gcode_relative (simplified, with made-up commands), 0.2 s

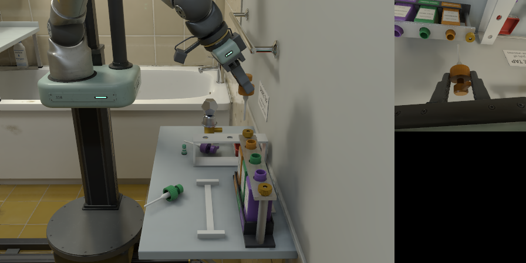R 488 540 288, -11 54 -83, -98 -20 0, 35. Camera 1324 417 572, -90 1 -44, 1 100 0

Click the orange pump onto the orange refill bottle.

G91 G1 X10.7 Y9.7 Z-14.6 A-0.1 B0.1 C8.2 S29.4
